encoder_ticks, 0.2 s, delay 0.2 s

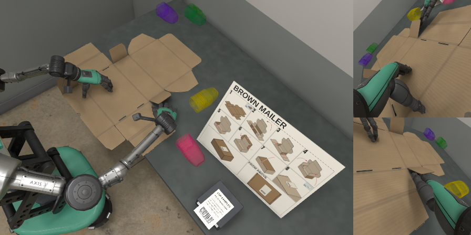R joints 55 45 -54 67 88 -61 -35, 572 -269 827, -16 4 -99, 71 70 -8, 29, tips 55 104 74, 27 142 98, 5 153 102, -17 142 101, -40 123 85. L joints 19 15 -36 113 8 -81 22, 449 28 839, -2 0 -100, -95 32 2, 96, tips 16 12 123, 21 -105 124, 4 -106 126, -13 -107 121, -28 -102 104. Torso joints 279. Base. Camera 304 -692 1794, 32 37 -87, 78 -62 2
2679,2565,1433,2805,3055,1353,1646,29,55,104,74,27,142,98,5,153,102,-17,142,101,-40,123,85,2260,2218,1638,3335,2141,1127,2303,96,16,12,123,21,-105,124,4,-106,126,-13,-107,121,-28,-102,104,279,0,0,2048

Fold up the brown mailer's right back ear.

2634,2532,1530,2799,2988,1311,1641,30,55,104,74,27,144,97,5,153,102,-17,145,98,-40,124,84,2266,2213,1639,3315,2155,1116,2297,96,16,12,123,21,-106,124,6,-104,127,-13,-106,122,-28,-105,102,279,0,0,2048
